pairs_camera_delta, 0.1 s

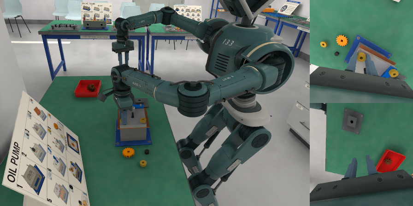R -174 -222 1178, -4 85 52, -79 29 -54, 27. L -133 69 877, -5 85 53, -40 -50 76, 25. Base. Camera 638, 4 -85 -52

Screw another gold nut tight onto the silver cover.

R: position x=+0 y=+0 z=+0 | L: position x=+0 y=+0 z=+0 rotation rx=-1.6 ry=+23.4 rz=+14.7 grip=-25 | base forward=+0 left=+0 turn_left=+0.0
